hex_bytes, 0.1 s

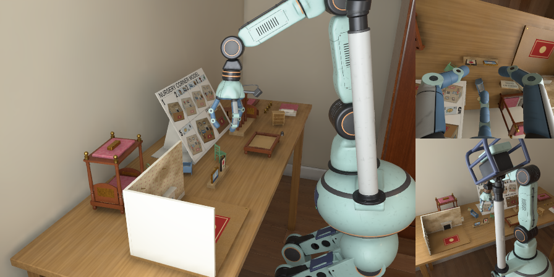R 61 470 1183, -6 99 -15, -68 -15 -71, 60, tips 0 -41 146, 32 18 146, -32 18 146. Base. Camera 666, -1 40 92, 100 2 0

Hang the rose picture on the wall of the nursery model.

7AB7D387B7D781A87090E80081380381E8108037E8810803800800800
